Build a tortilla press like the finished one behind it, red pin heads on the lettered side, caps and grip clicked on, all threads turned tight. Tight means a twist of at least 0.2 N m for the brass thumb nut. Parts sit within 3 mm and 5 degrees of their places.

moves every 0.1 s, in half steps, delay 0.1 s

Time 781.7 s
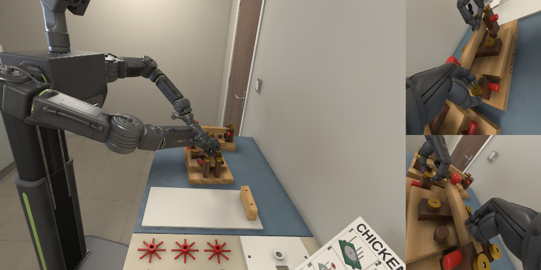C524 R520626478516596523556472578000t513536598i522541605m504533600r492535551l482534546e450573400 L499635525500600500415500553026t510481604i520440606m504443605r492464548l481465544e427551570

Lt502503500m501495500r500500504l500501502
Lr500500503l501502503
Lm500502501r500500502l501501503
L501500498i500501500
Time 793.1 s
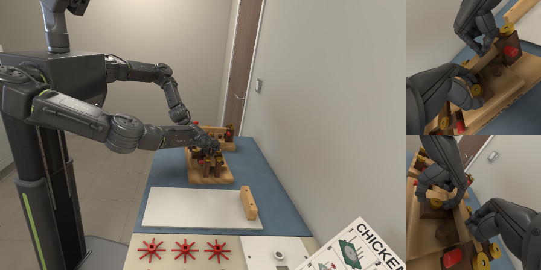C524 R520626478516596523556472578000t513536599i521541605m504535601r492535551l482534546e450573400 L504632494500600500400500494036t513485604i520436605m506436605r491466555l482468550e451556555

Lt500498500i500502500m500502500
L503502500500502500500t500496500i500504500m500505500
Li500504500
L503502500500500500500t500496500i500504500m500505500
Li500504500m500505500
Rt496497500 L503502500500500500500t500497500i500504500m500505500
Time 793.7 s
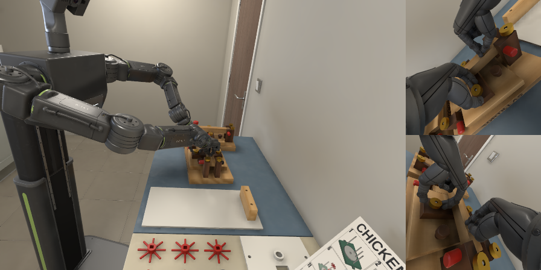C524 R520626478516596523556472578000t513536599i521541605m504535601r492535551l482534546e450573400 L504632494500600500400500495028t513481604i520441605m506441605r491466555l482468550e451556555

Lt500497500i500504500m500505500
Lt500497500i500504500m499500500
Lt500497500i500499500m500499500
Lt500493499i500504499m500505498
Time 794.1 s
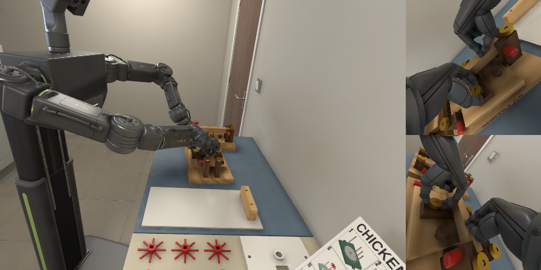C524 R520626478516596523556472578000t513536598i521541605m504535601r492535551l482534546e450573400 L504632494500600500400500495021t513478604i520444605m505445605r491466555l482468550e451556555

Lt502475490i498514495m500514494r500499498l501499498
Lt504465483i497520492m499519491r500500497
L501502498l501500498
Lt505465482i498521492m498519491r500500498l500500498
Lt505464481r500500498l500500498
